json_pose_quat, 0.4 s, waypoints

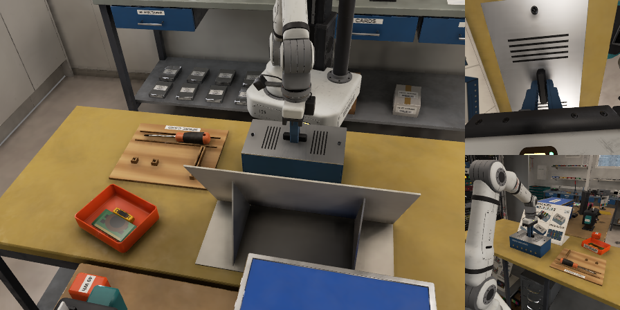R 492 214 987, 0 1 -100, -97 -26 0, 14. Camera 1295 542 1712, -62 -40 -67, -49 87 -7
{"arm": {"position": [0.492, 0.214, 0.987], "rotation": [0.003, -0.794, 0.608, 0.001], "gripper": 0.014}}

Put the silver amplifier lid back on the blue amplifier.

{"arm": {"position": [0.492, 0.214, 0.986], "gripper": 0.034}}
